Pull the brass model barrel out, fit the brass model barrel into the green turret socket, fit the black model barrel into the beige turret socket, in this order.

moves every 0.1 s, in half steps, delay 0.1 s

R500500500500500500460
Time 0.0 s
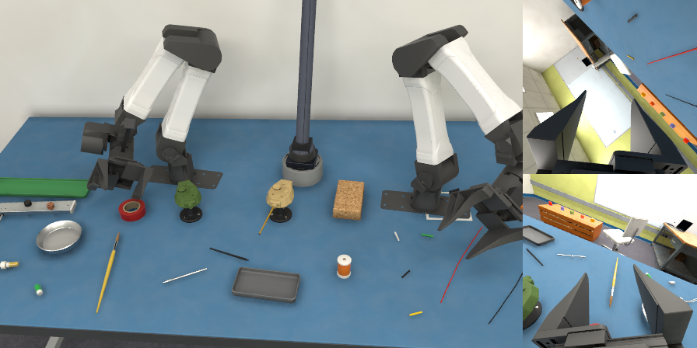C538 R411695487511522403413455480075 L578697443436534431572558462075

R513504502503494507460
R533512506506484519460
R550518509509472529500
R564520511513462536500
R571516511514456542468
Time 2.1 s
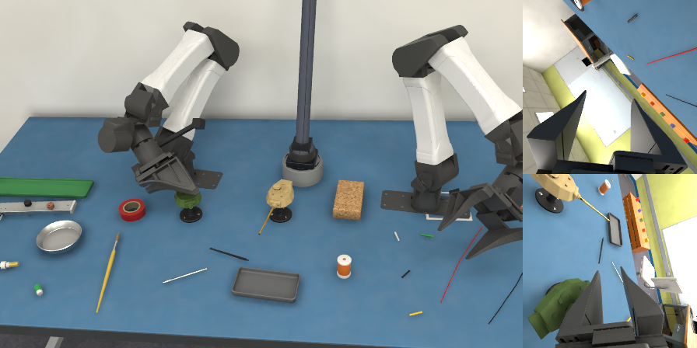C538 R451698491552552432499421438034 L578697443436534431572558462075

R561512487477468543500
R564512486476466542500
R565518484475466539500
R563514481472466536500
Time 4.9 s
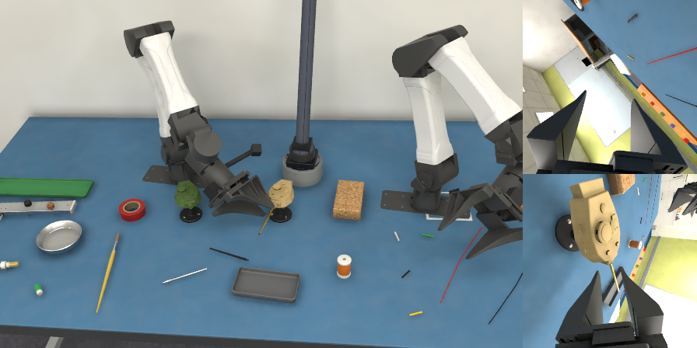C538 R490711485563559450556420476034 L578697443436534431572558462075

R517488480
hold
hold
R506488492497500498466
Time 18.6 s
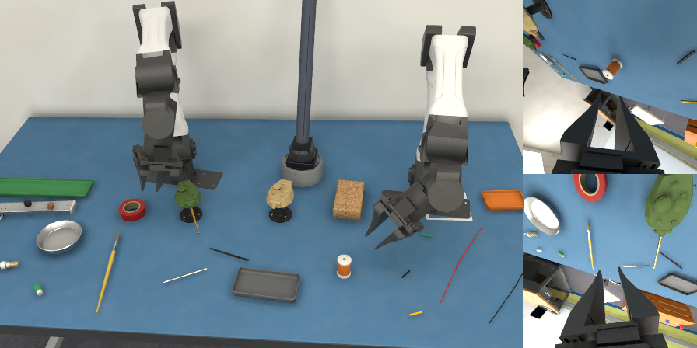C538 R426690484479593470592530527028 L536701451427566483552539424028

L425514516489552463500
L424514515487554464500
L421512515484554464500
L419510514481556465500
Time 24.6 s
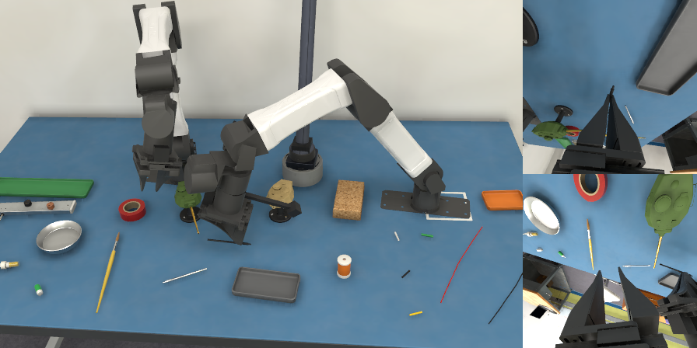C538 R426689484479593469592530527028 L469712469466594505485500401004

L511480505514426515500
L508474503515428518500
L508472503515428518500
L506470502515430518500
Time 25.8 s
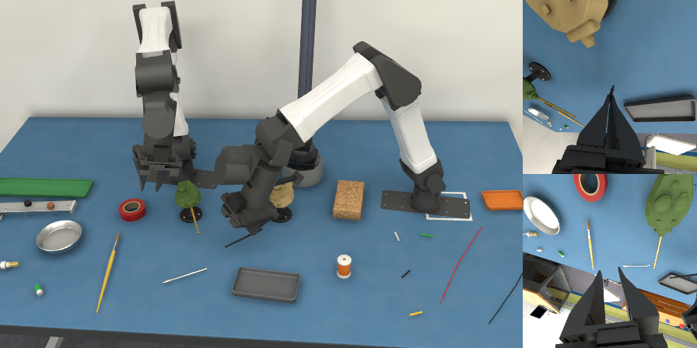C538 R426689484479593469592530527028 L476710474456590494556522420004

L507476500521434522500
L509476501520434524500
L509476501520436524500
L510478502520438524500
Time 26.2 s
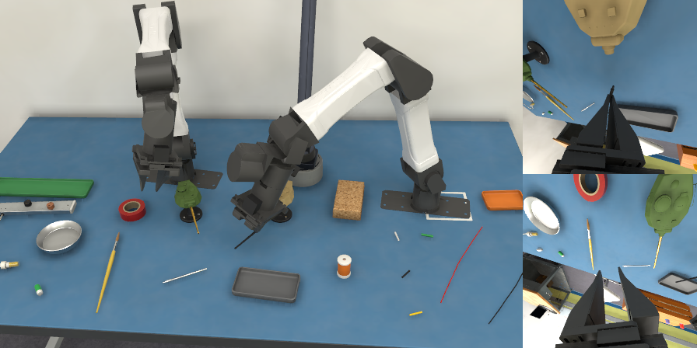C538 R426689484479593469592530527028 L478709475453588490572532438004

L510478507517446522500
L509482511515454518500
L512484521511464515500
L515486528
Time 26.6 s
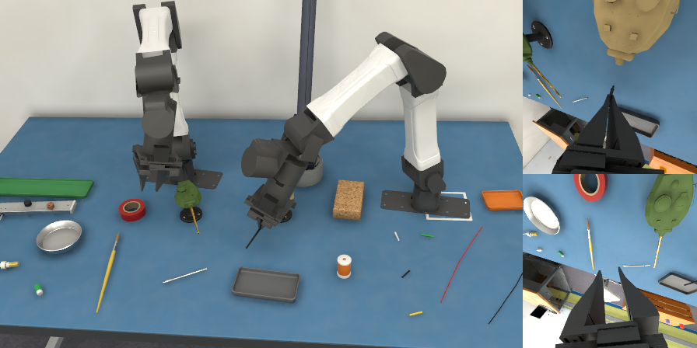C538 R426689484479593469592530527028 L481708477450586487581541458004

L517490532
L516492536500492507500
L510492527498498506500
L506492516
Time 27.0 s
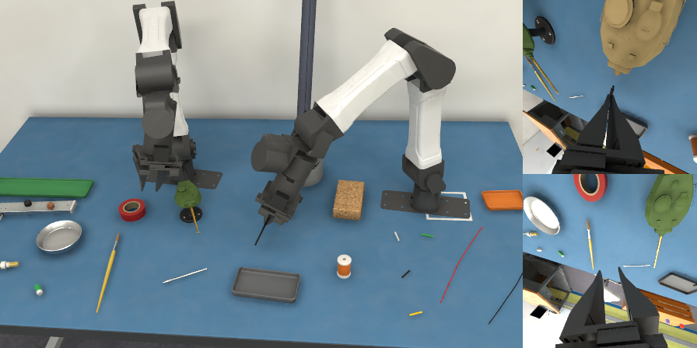C538 R426689484479593469592530527028 L483708481449585485583545467004

hold
hold
hold
hold
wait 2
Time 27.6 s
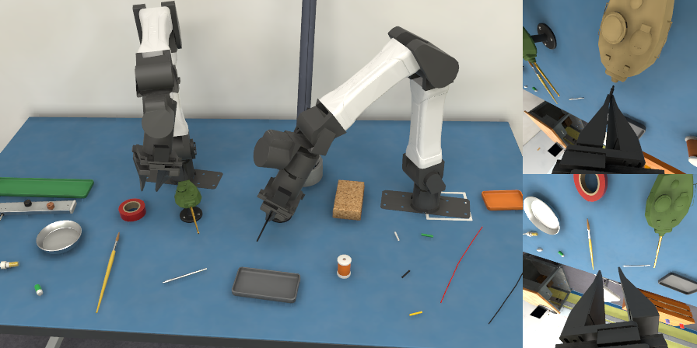C538 R426689484479593469592530527028 L484708483448584485583545466004

L509494511500498500500
L516494519501500498500
L520494524501500496500
L522494525
L524498524503502495500
L524502522505502493500
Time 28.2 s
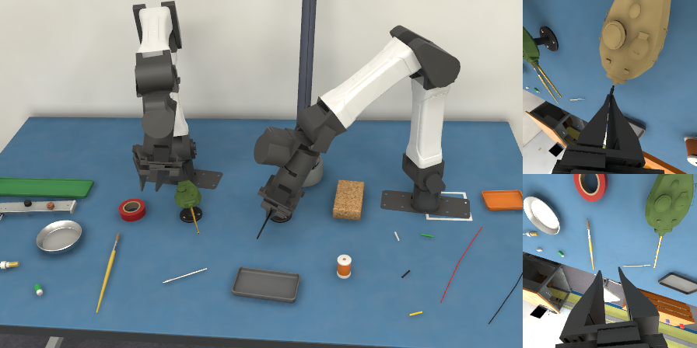C538 R426689484479593469592530527028 L484707484448584486582545466004

L522504518
hold
hold
L520504514
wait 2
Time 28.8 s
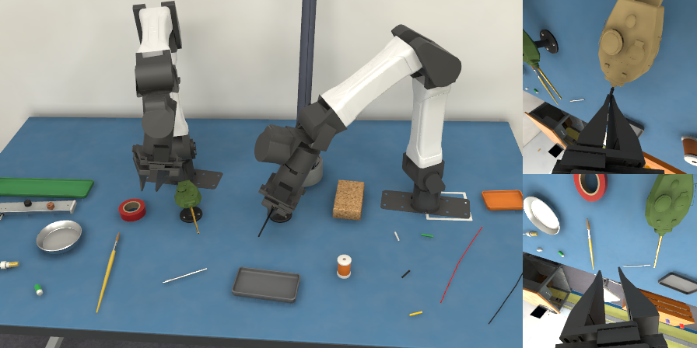C538 R426689484479593469592530527028 L485707486449585486583545466004

L523506531510510492500
L527510548515516489500
L542514566520516485500
L559520586527518480500
L574524606536522474500
L588526621542524468500
L590526622543526467500
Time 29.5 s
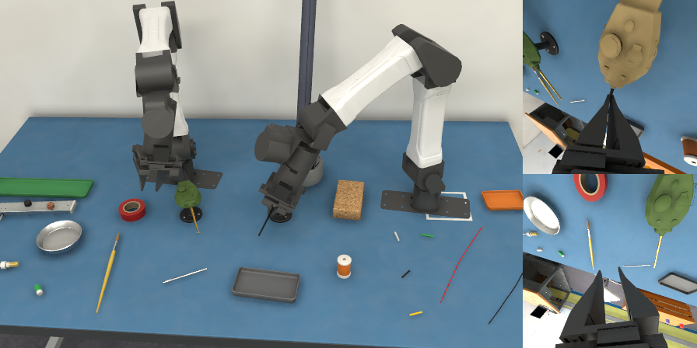C538 R425689484479593469592530527028 L485707487448585488582545465004

L586526614
L570522591534520473500
L554518570527516480500
L537514548518512485500
L520508527510508492500
L503498500500500500500
L488490475491494506500
L485488472490492508500
hold
L491492489495496504500
L497496505499502502500
L497496508502502501500
hold
L499498504
hold
L499498502500500500524
hold
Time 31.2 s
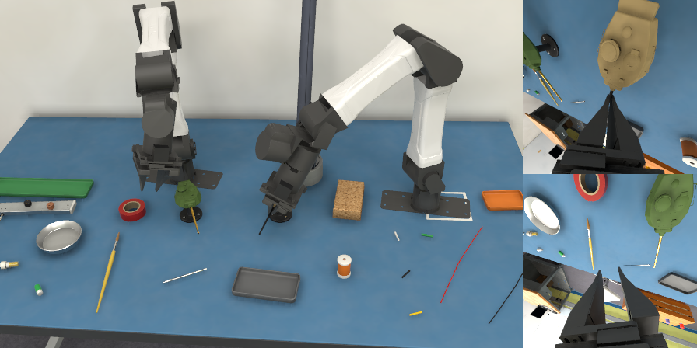C538 R425689483479593469592530527028 L485707487449585487583545465004

L500498500
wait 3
L515478496501504498500
L533456491502508494500
L548430485
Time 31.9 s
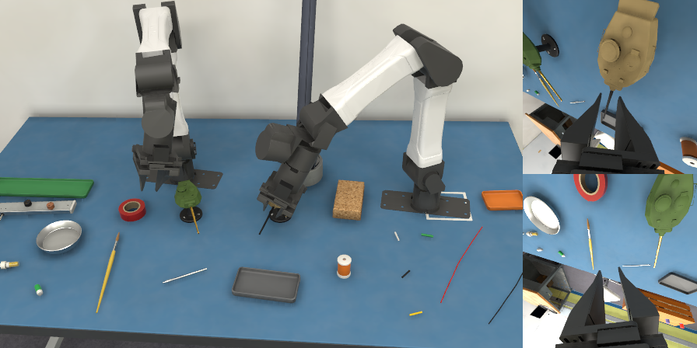C538 R425689483479593469592530527028 L486707487449585487583545466028

L556400476501508496500
L553376474
L549372476499506504500
L541388480498504506500
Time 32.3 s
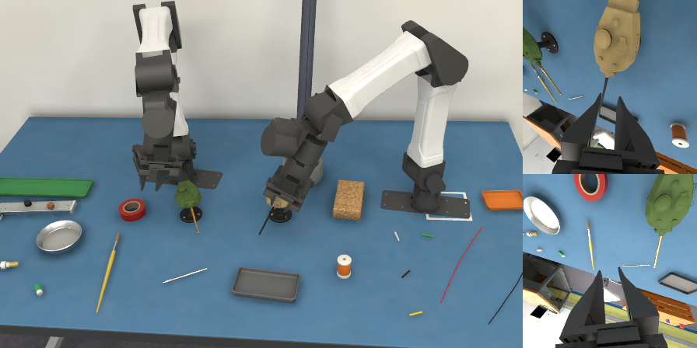C538 R425689483479593469592530527028 L491699483451586487583543465028

L533410484498502506500
L526438491499500504500
hold
hold
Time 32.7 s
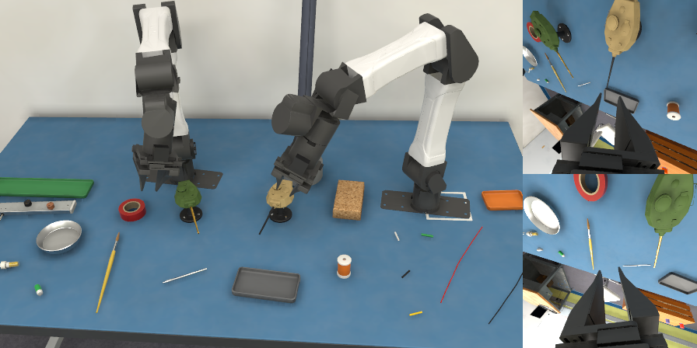C538 R425689483479593469592530527028 L494687480448584486582545465028

hold
hold
hold
hold
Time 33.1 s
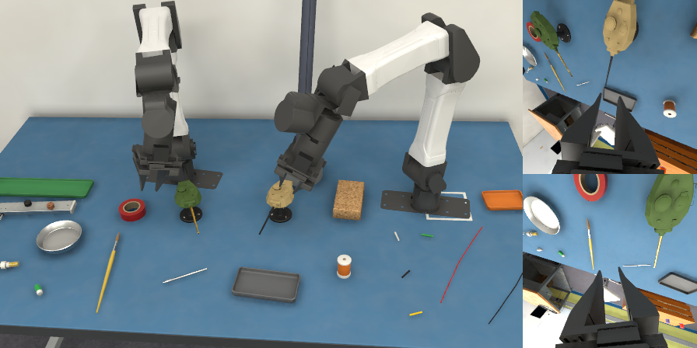C538 R425689483479593469592530527028 L496686480449585486583544465028

hold
hold
hold
hold
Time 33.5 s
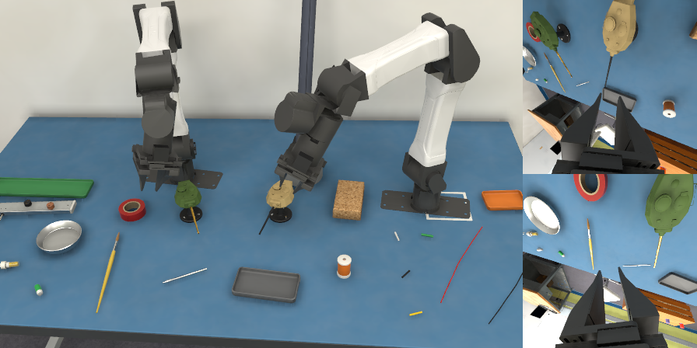C538 R425689483479593469592530527028 L496686480449585486583544465028

hold
hold
hold
hold
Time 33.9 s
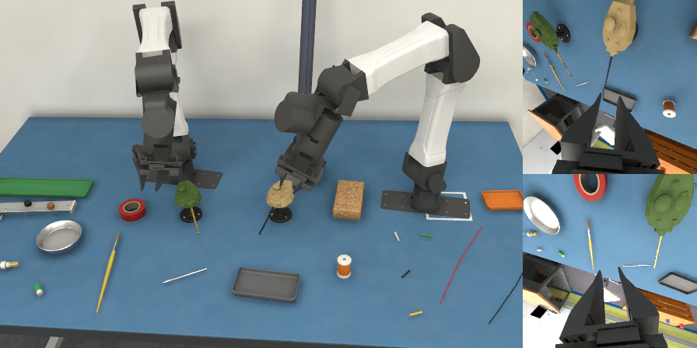C538 R425689483479593469592530527028 L496686480449585486583544465028

done
